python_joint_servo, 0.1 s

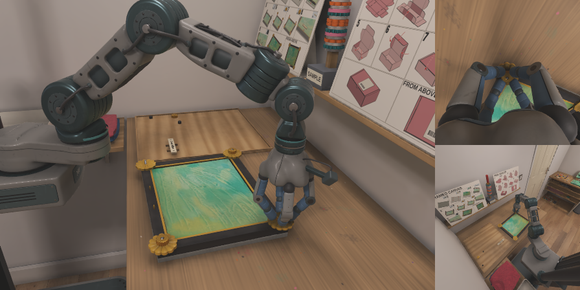R joints 22 6 43 79 0 58 168, 624 -283 58, -1 1 -100, -96 28 1, 19, tips 0 -19 157, 19 0 157, 0 19 157, -20 0 157. Torso joints 562. Base. Camera 342 -844 520, 21 87 -44, 97 -23 1
arm.servo_j([0.386, 0.110, 0.752, 1.377, -0.004, 1.020, 2.935])
arm.gripper.move(0.019)
arm.move_thumb(0.000, -0.019, 0.157)
arm.move_index(0.019, 0.000, 0.157)
arm.move_middle(0.000, 0.019, 0.157)
arm.move_ring(-0.020, 0.000, 0.157)
torso.move(0.562)
base.move(0.000, 0.000, 0.000)

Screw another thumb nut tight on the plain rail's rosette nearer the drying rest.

arm.servo_j([0.386, 0.110, 0.744, 1.383, -0.003, 1.018, 2.932])
arm.gripper.move(0.005)
arm.move_thumb(0.000, -0.012, 0.154)
arm.move_index(0.008, 0.000, 0.152)
arm.move_middle(0.000, 0.006, 0.151)
arm.move_ring(-0.007, 0.000, 0.151)
